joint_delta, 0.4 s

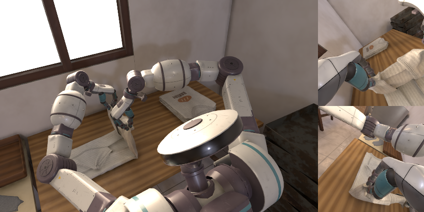R joints 151 34 -100 107 115 -61 -13, 654 34 220, 1 -17 -98, 15 97 -17, 0, tips 21 42 153, 31 59 154, 8 60 154. L joints 117 25 -53 71 98 -86 -39, 868 34 221, 0 -9 -100, -12 99 -9, 1, tips 22 -45 153, 32 -67 155, 6 -66 154. Torso joints 281. Base. Camera -186 318 962, 71 -40 -58, -52 -86 -3

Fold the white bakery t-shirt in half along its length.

R500499501501499501502500t505533487i497481490m499490494 L500500500499500499500499t503467485i496521490m501510495 B500500500
